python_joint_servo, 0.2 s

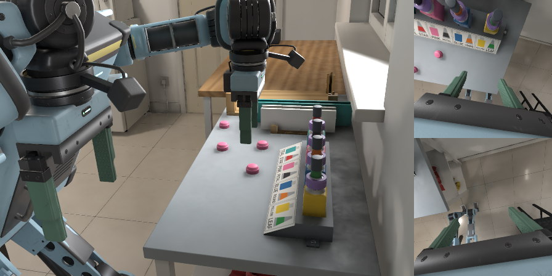R joints 134 72 -72 131 116 -110 65, 340 -314 271, 0 0 -100, 0 -100 0, 110. L joints 126 21 -81 98 97 -100 77, 481 54 207, 0 -1 -100, -2 -100 1, 70. Torso joints 368. Base. Camera 581 -666 515, -23 88 -41, 97 23 -5
right.servo_j([2.341, 1.254, -1.249, 2.292, 2.019, -1.924, 1.133])
right.gripper.move(0.110)
left.servo_j([2.193, 0.368, -1.411, 1.711, 1.700, -1.744, 1.342])
left.gripper.move(0.070)
torso.move(0.368)
base.move(0.000, 0.000, 0.000)

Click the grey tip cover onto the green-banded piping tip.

finish()
